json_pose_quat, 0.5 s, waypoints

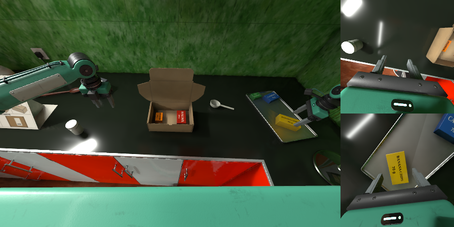R 541 -697 78, 11 18 -98, 88 -47 1, 84. L 546 307 189, 0 0 -100, 0 -100 0, 60. Base. Head 0 52. Camera 129 -2 652, 62 0 -79, -1 -100 0
{"right": {"position": [0.541, -0.697, 0.078], "rotation": [0.051, -0.853, -0.511, -0.092], "gripper": 0.084}, "left": {"position": [0.546, 0.307, 0.189], "rotation": [0.002, -1.000, -0.002, -0.001], "gripper": 0.060}, "base": [0.000, 0.000, 0.000], "head": [-0.005, 0.905]}

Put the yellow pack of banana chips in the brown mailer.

{"right": {"position": [0.547, -0.692, 0.039], "rotation": [0.054, -0.851, -0.515, -0.092], "gripper": 0.081}, "left": {"rotation": [0.002, -1.000, -0.002, 0.000]}}
